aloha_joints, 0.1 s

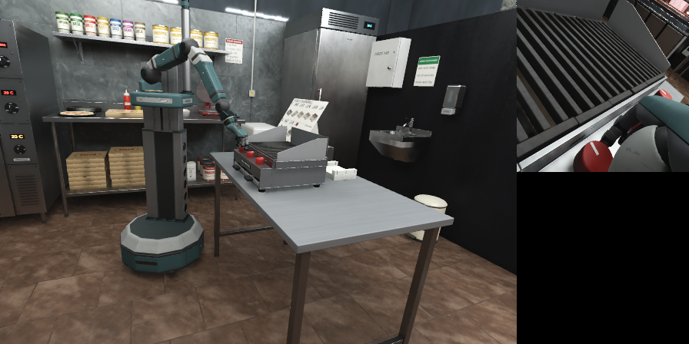R joints -61 61 86 -2 18, 349 583 906, -17 9 -98, 68 73 -6, 17, tips 21 24 124, 17 67 124, 6 45 62. Torso joints 774. Base. Camera 1736 744 1205, -96 -5 -29, -7 100 6
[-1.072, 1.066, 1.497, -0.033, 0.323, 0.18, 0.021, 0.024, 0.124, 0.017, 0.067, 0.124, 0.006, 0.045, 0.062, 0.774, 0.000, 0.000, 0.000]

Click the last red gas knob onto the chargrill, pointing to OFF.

[-1.073, 1.061, 1.500, -0.020, 0.320, 0.02, 0.018, 0.054, 0.114, 0.019, 0.041, 0.115, 0.006, 0.045, 0.062, 0.774, 0.000, 0.000, 0.000]
